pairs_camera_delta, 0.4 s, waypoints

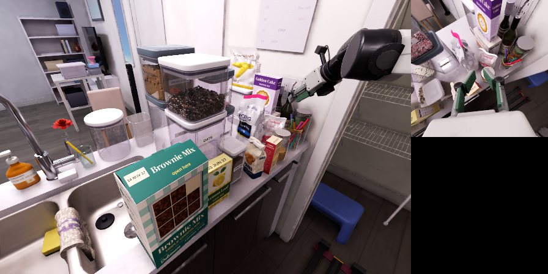R 337 -144 669, -18 27 95, 97 -14 22, 21. Base. Head -12 32. Camera 557, 0 -85 -53

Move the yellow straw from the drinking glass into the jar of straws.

position x=-116 y=+13 z=-116 rotation rx=-1.2 ry=+5.2 rz=+2.7
